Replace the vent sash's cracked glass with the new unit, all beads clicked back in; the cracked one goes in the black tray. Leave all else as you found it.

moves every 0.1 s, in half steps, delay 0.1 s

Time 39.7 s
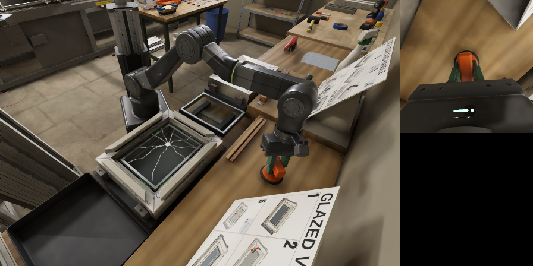C546 R561629335502598480400500493026e497566415

R443464545500482500500
R422484561500476500500
R408494570500472500500
R407496572500472500500
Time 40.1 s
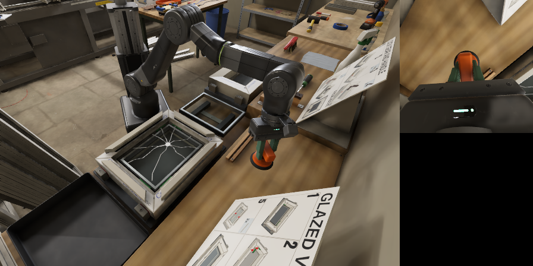C546 R550620344504598480402500480026e486552424

R407498569500470500500
R402498560502470501500
R394496545502472501500
R391498530502472501500
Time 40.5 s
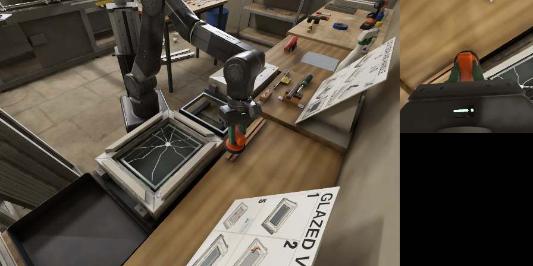C546 R531620359509598481409500459026e467537437

R387498514499472502500
R386498500499474502500
R386496491500474500500
R386498489502474501500
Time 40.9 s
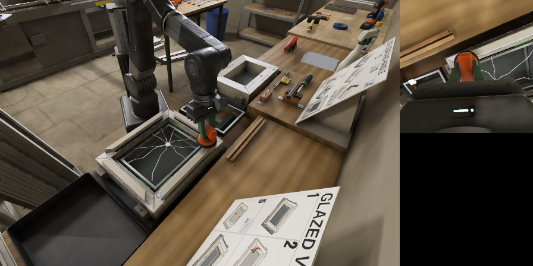C546 R507620362513598483419500441026e452531444

R386498487501474503500
R390500487499476502500
R404510490500480500500
R426524491499484502500
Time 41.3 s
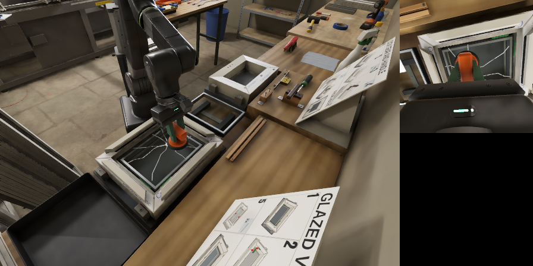C546 R483620359516598486432500427026e442529448

R458540494499490502500
R483550498
R497542501
R500526500
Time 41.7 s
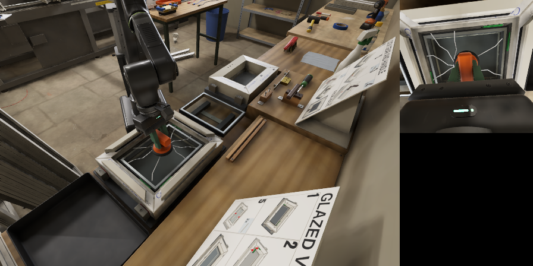C546 R473627358517598487438500422026e441529445

R502512501
hold
hold
R500494500
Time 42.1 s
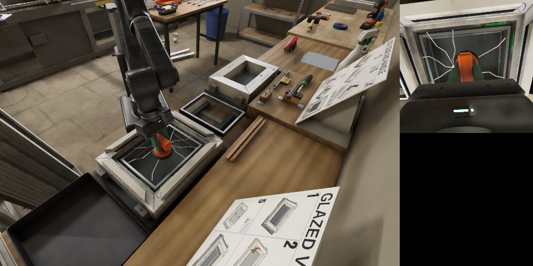C546 R473631358516598487438500422026e442529444

R498482499
R498466499
R497452501
R499440502
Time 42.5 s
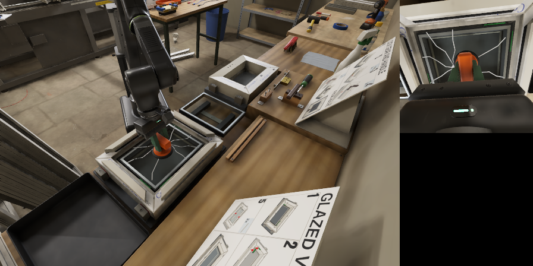C546 R473629358516598488438500422026e441529445

R499430502
R499434502
R499452502
R499474502
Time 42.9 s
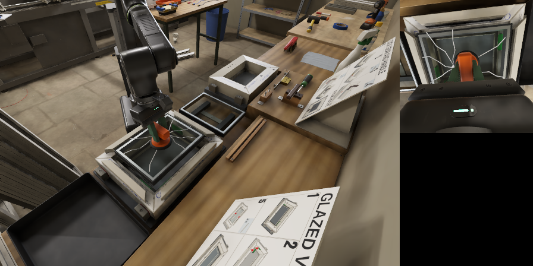C546 R473617358516598487438500422026e439528449

hold
hold
hold
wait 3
R501492503
